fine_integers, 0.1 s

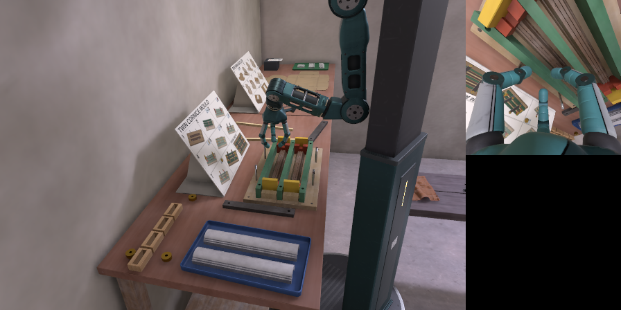R 303 71 114, -1 4 -100, -72 70 3, 41, tips 0 -31 152, 20 12 153, -28 16 152. Base. Camera -451 978 701, 65 -59 -47, -70 -71 -8
30284,7131,11363,-12183,28887,604,4115,0,-3115,15227,2047,1182,15255,-2757,1592,15228,0,0,0

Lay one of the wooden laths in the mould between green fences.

32593,5455,11243,-9624,29854,453,4122,0,-3202,15228,2083,1245,15275,-2739,1616,15253,-1,0,2
